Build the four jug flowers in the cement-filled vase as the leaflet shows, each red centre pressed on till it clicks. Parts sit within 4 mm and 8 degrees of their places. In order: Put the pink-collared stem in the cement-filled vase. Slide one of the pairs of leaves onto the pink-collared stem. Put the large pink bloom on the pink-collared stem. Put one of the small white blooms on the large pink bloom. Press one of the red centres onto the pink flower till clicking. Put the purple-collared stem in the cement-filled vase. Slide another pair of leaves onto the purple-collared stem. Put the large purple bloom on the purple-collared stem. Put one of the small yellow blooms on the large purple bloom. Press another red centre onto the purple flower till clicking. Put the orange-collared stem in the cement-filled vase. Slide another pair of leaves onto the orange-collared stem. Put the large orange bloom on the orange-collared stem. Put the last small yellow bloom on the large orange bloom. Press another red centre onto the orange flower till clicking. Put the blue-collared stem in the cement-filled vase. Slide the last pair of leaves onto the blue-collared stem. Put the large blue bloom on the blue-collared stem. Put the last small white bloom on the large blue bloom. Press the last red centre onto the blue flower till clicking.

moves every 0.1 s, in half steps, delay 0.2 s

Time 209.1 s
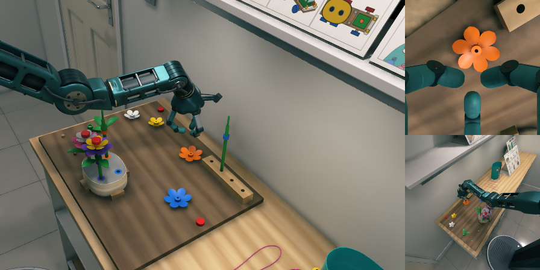C537 R501685492509600497457501410021t500482637i516509636m484509637e429627448

R500516500e500530500
hold
hold
hold
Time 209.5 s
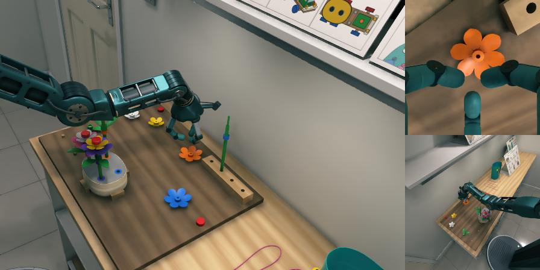C537 R501691492509600497457501410021t500482637i516509636m484509637e429635448

R499502498
hold
R502506499501506502500
R504514495502516503500
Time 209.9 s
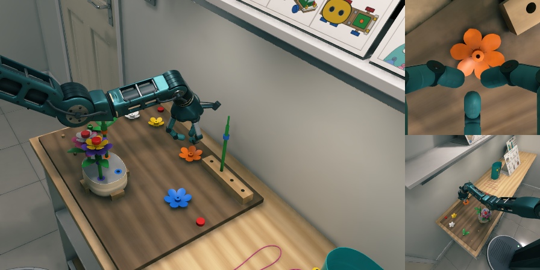C537 R501691492510600497457501410021t500482637i516509636m484509637e429635448

R508526491504526505500
R510540490504532505500
R510546490504528505500
R505546494
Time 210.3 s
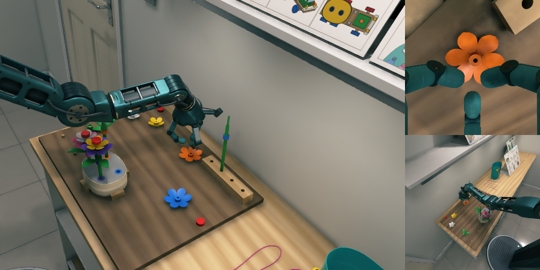C537 R502695490506600498445502416021t500482637i516509636m484509637e429635448

R503540498500504500500
R503532500
R501520502
hold
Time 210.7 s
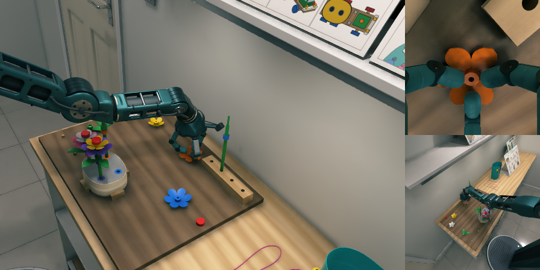C537 R503705489504600498437501422021t500482637i516509636m484509637e431632448

hold
Rt500502500i499499500m501499500
Rt500505500i496498500m504498500
hold
Rt500504501i496498501m501500501
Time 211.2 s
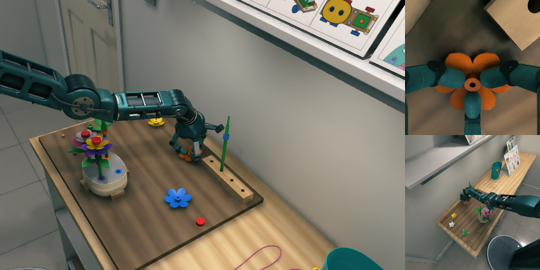C537 R503706489505600499437502422019t500482636i516509636m485509636e433630449

Rt500500499i499499499m501499499
Rt500504496i494497495m506497496
Rt500507494i490494492m510494493
Rt500508495i489494492m511494493
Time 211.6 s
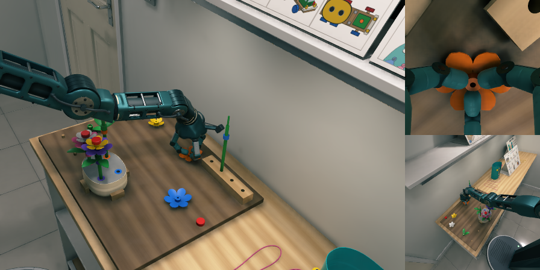C537 R503706489505600499437502422013t500486637i513508637m487508636e433630449

R499502498
R497488500
R497474500m511494492
R498464501
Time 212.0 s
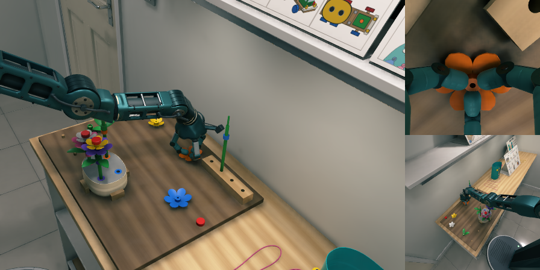C537 R503706489505600499437502422012t500486636i513507636m487507635e432630449

R497464500500498500500
R500476500
R500492500
hold
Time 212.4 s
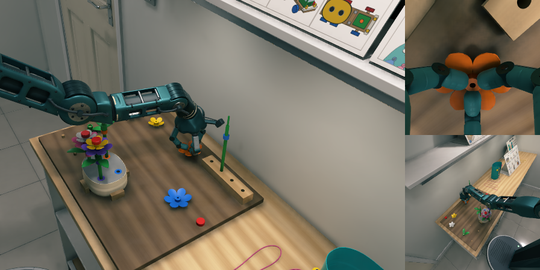C537 R503699489505600499438502422012t500486636i513507636m487507636e430634448

hold
R500498500
R500488500e500490500
R500476500e500476500
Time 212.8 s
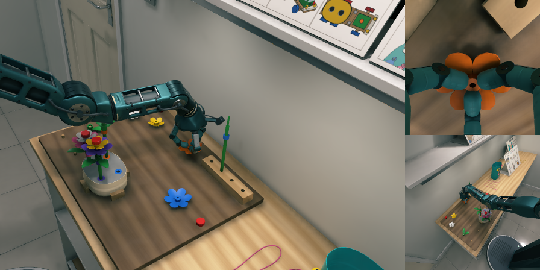C537 R503698489504600499438502422012t500486636i513507636m487507636e430634448

R500464500e500464500
R500454500e497460500
R499448498e497460500
R499454498e498460501
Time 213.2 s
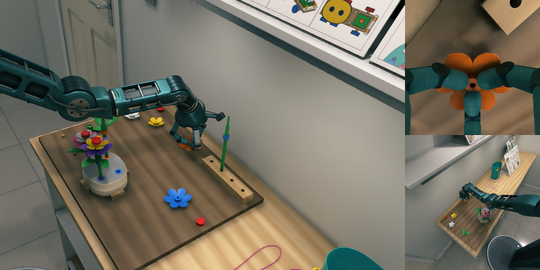C537 R503694489505600499438502422012t500486636i513507636m487507636e430630448

R500460500e500460500
R500464500e500460500
R500458500e498458501
R500456500e500458500
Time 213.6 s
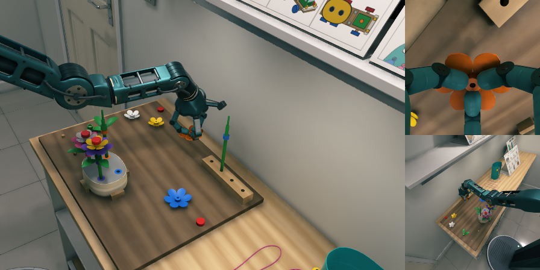C537 R503683489505600499438502422012t500486636i513507636m487507636e430621448

R500460500e500458500
R500460500e500458500
R500460500e498458501
R500458500e498458501
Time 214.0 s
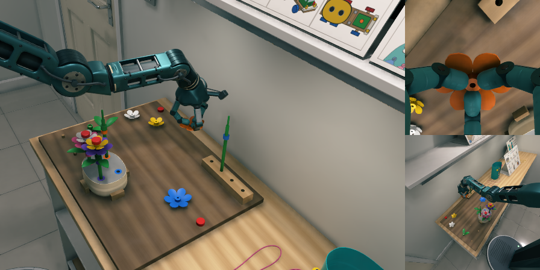C537 R503675489505600499438502422012t500486636i513507636m487507636e430612448

R500458500e498458501
R500460500e500460500
R498464501e500460500
R500472500e501458502
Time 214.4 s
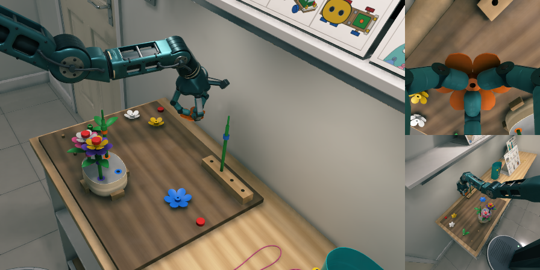C537 R503665489505600499438502422012t500486636i513507636m487507636e430603448

R500484500e501470502
hold
hold
hold
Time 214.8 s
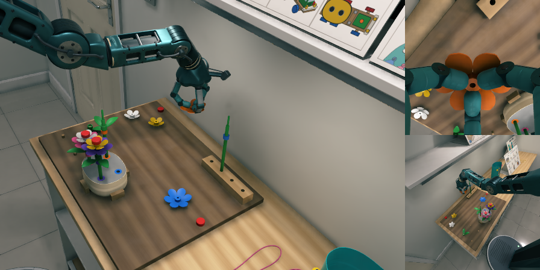C537 R503659489505600499438502422012t500486636i513507636m487507636e430595448

hold
hold
R482494493
R463490488500498500500
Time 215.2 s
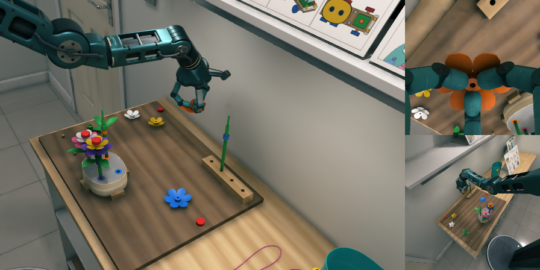C537 R503660489504600499438502422012t500486636i513507636m487507636e430595448

R439484479500488500500
R423478471498480501500
R412476466498472501500
R409474466498466504500
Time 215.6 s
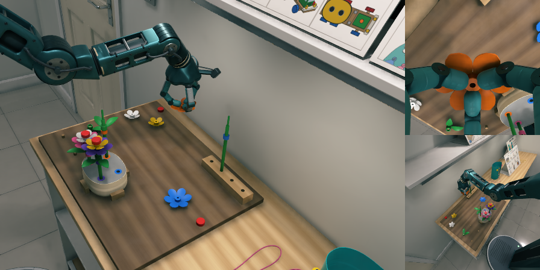C537 R493657486505600499442502418012t500486636i513507636m487507636e423604445

R409476466498464504500
R409476466498464504500
R407476467498464504500
R407474467499464506500
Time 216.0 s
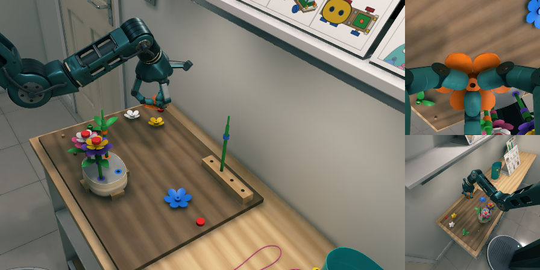C537 R474651479505600499464501407012t500486636i513507636m487507636e410615437

R406474466499464506500
R409476466498464504500
R415478467498470504500
R423478471500478503500
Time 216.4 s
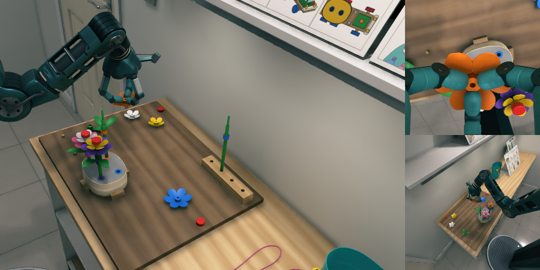C537 R454646471503600500490500401012t500486636i513507636m487507636e399622432

R440484477500488503500
R459490486500494503500
R481496494
R494498499
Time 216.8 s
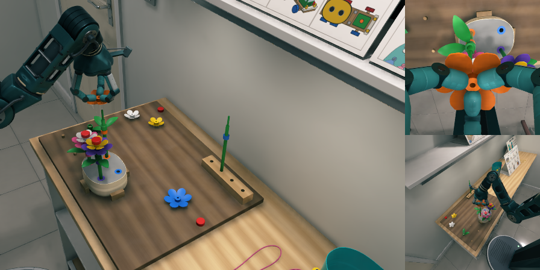C537 R439642466503600500503500400012t500486636i513507636m487507636e391625428

hold
R501500502498500501500
hold
hold
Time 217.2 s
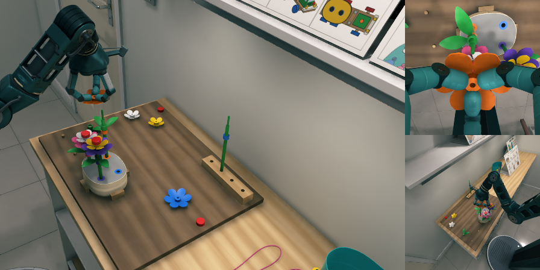C537 R437642465502600500504500400012t500486636i513507636m487507636e389625427

R507508502501496502500
R513518508501492502500
R514526509500490503500
R513526510500492503500
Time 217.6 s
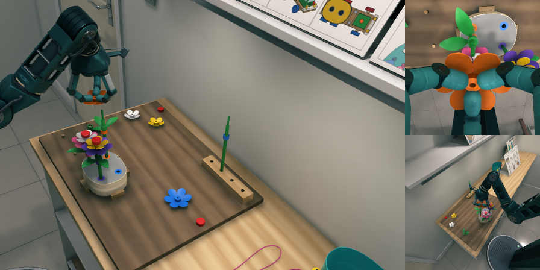C537 R438643466501600500506500400012t500486636i513507636m487507636e390625428

R509524506t500507496m511493491
R504518502502498499500
R500510500
hold
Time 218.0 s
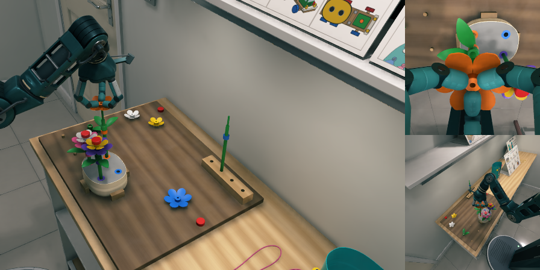C537 R440648467500600500511500401012t500486636i513507636m487507636e391625428

hold
R500500500
R500502500
R500504500
R500508500498498501500
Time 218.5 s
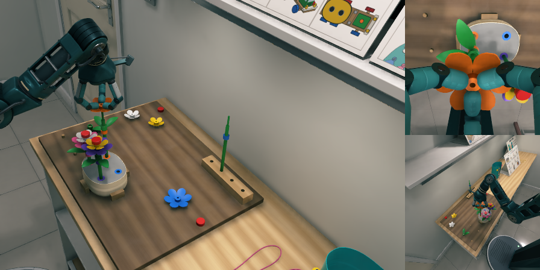C537 R440649467500600500511500401012t500486636i513507636m487507636e390625427

R500510500
R500510500
R500512500
R500512500
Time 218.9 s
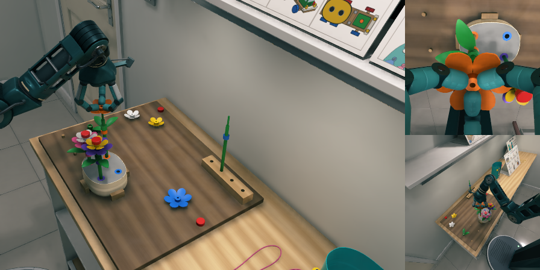C537 R440651467500600500512500401012t500486636i513507636m487507636e390625427

R500510500
R499510498
R499512498
R500512500
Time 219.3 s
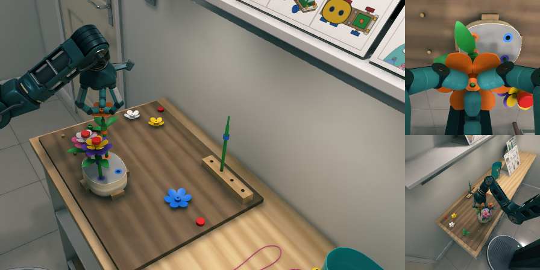C537 R440653468500600500512500401012t500486636i513507636m487507636e389626427

R501510502
R500510500
R500510500
R500510500
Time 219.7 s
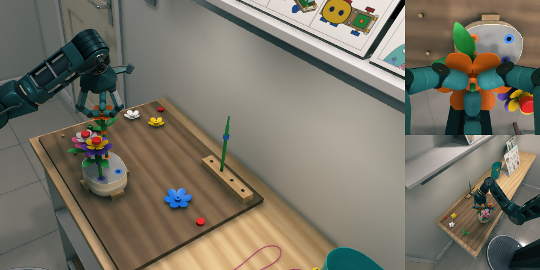C537 R440655467500600500512500401012t500486636i513507636m487507636e388626427

R500510500
R500510500
hold
hold
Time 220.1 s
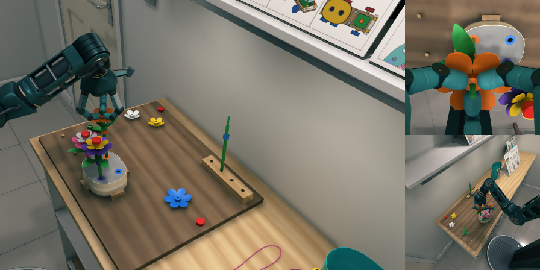C537 R440658467500600500512500401012t500486636i513507636m487507636e387626426

Rt500505497i492495494m508494494
R500498500t500502499i497498498m503498498
Rt500499500i501500500m499500500
R500492500t500498500i501501500m499501500
R500476500t500498500i502501500m498501500
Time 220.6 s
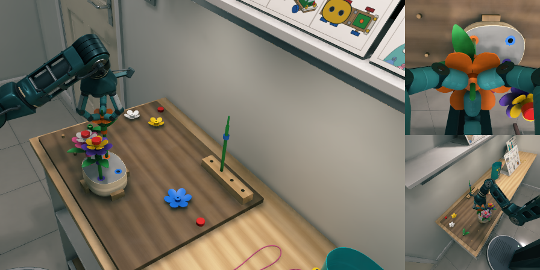C537 R440658467500600500512500401013t500486636i513507636m487507636e387626426

R500462500t500498500i502501500m498501500
R500458500t500498500
R500462500
R500476500
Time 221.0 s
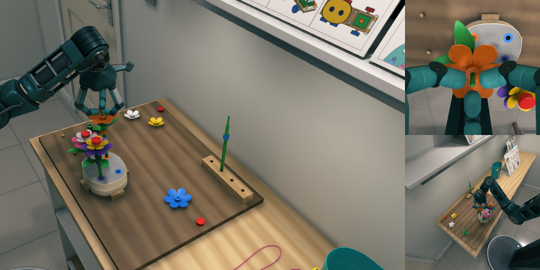C537 R440652467500600500512500401018t500483636i515509636m485509636e388626427

hold
hold
hold
R504484509505498494500
R508470521511494484500
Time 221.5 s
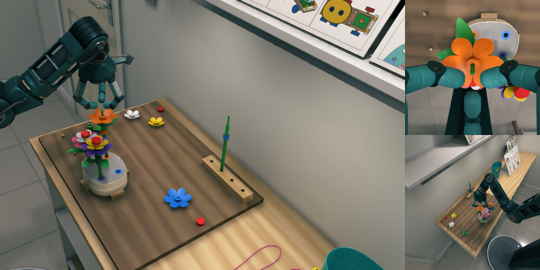C537 R440648467500600500512500401019t500482636i515509636m485509636e391625428

R513472533517478470500
R515486539525462456500
R514494535526452448500
R510500527521448444500
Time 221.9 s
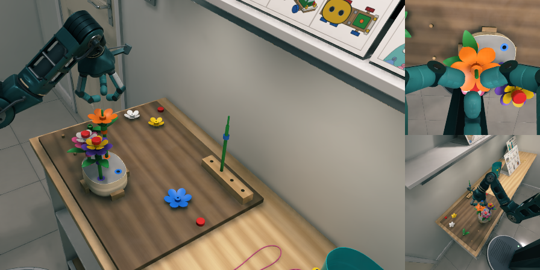C537 R442644472511599507520505402019t500482636i516509636m485509636e390625428

R508502524512446443500
R510504523503444445500
R511504524493442448500
R512504526483442450500
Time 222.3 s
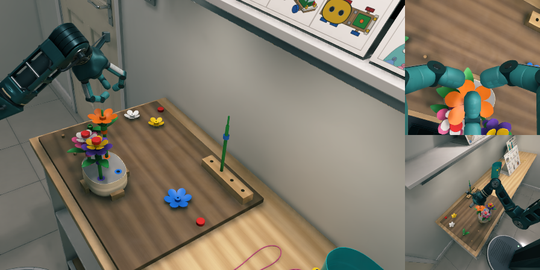C537 R446643479542585532557503418019t500482636i516509636m485509636e380628423

R513502528477442450500
R512502526473444450500
R510504527468446451500
R512502526467448453500
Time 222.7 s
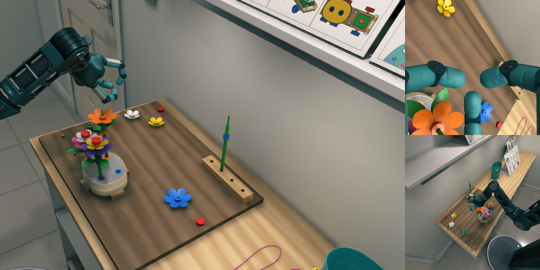C537 R449643485555570545581469450019t500482636i516509636m485509636e379628424

R513502528465448454500
R513502528461448455500
R512500529458450454500
R512502529456452455500
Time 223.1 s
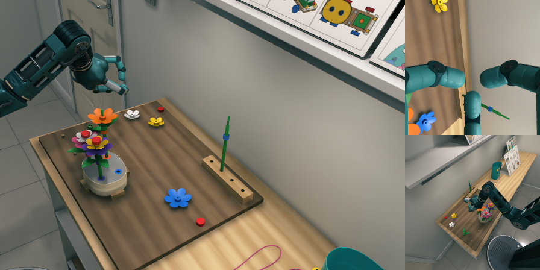C537 R451644491559562552574433494019t500482636i516509636m485509636e382627427

R513500528454452459500
R513500528451452462500
R513500528449450463500
R515502529451450465500
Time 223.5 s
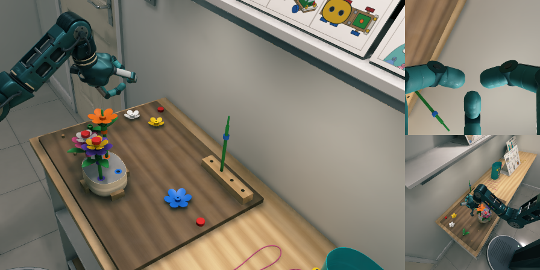C537 R454644497559560554543420542019t500482636i516509636m485509636e385626433

R513502528450448467500
R512500529447448470500
R513500528447446473500
R513500528448446477500
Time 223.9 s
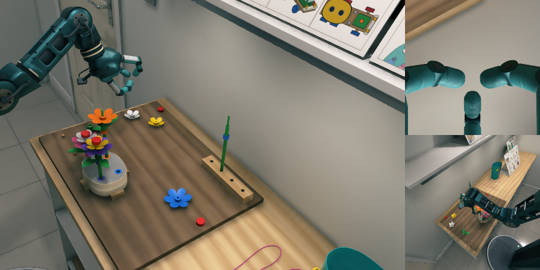C537 R457644503555565553500437577019t500482636i516509636m485509636e387624440

R513500528447444483500
R513500528448442487500
R513500528450440490500
R513500528451438492500
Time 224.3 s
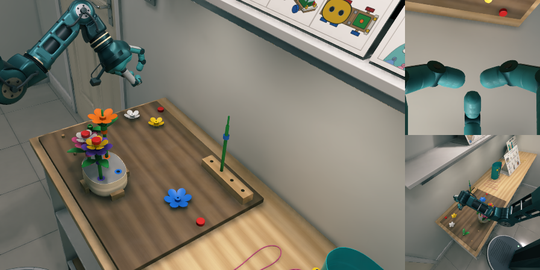C537 R460645509546576546456474586019t500482636i516509636m485509636e390621448

R513500528454436495500
R513500528454434499500
R515500526457434503500
R514500525459434509500
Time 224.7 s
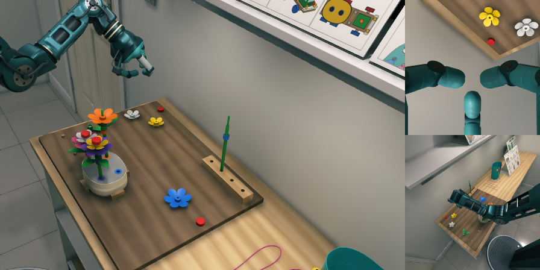C537 R462645514532589533421506561019t500482636i516509636m485509636e394616455

R515500526461432512500
R516500531464432515500
R519500538471430515500
R523500543480434513500
